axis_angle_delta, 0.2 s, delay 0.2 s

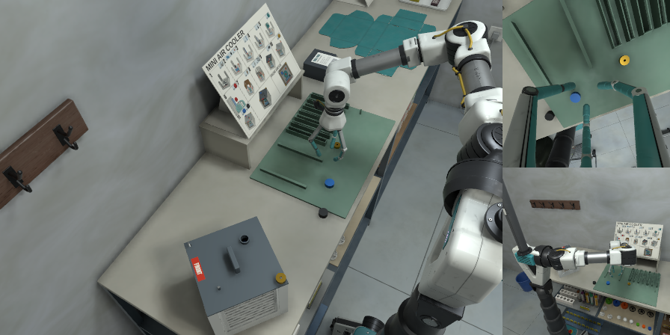R 440 -417 109, 0 1 -100, -83 -56 -1, 51, tips 0 -32 200, 28 16 199, -28 16 200. Base. Camera 146 506 1217, 36 -52 -78, -87 -49 -7

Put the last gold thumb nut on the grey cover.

position: 1.1 -10.5 -3.5; rotation: -0.06 -0.02 1.00 8.6; gripper: 5.1; thumb: 0.0 0.0 0.0; index: 0.0 0.0 0.1; middle: 0.0 0.0 0.0
base: 0.0 0.0 0.0
